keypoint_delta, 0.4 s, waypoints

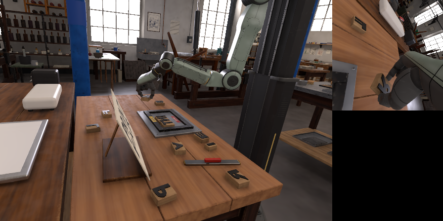R -94 312 1116, 8 91 40, -97 -2 24, 24, tips 20 26 149, 20 85 150, 8 54 76, -13 51 68. Base. Camera 403, 3 34 94, 100 -8 0

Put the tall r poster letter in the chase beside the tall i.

R539501476439501515468501481t501519496i503481496m500500500r500501500
